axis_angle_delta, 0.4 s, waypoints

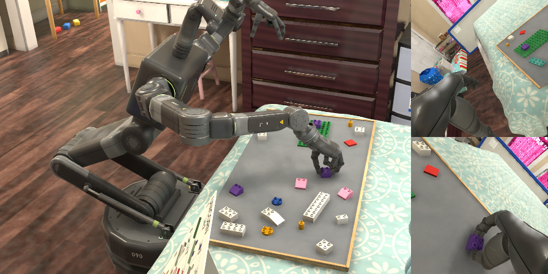R 724 -238 33, 0 0 -100, 96 27 0, 25, tips 14 24 124, 24 64 125, 11 65 125, -10 42 57, -22 41 51. L 386 331 261, 0 0 -100, -100 0 0, 96, tips 15 12 123, 23 -106 124, 6 -106 125, -10 -40 68, -22 -38 63. Base. Camera 906 -1732 1000, -32 81 -49, 94 34 -5

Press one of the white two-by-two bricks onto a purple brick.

right position: -0.3 0.8 1.9; rotation: -0.01 0.06 1.00 1.2; gripper: 1.0; thumb: 0.8 4.3 -1.9; index: -0.3 -1.9 -0.8; middle: -0.6 -2.3 -1.1; ring: -0.1 0.1 -0.1; little: 0.0 0.0 0.0
left position: 0.4 -1.9 -0.9; rotation: -0.14 0.09 0.99 0.2; gripper: 8.0; thumb: 0.0 -1.2 0.1; index: 0.1 1.5 0.1; middle: 0.0 1.2 0.0; ring: 0.0 0.0 -0.1; little: 0.1 0.0 -0.2
base: 0.0 0.0 0.0
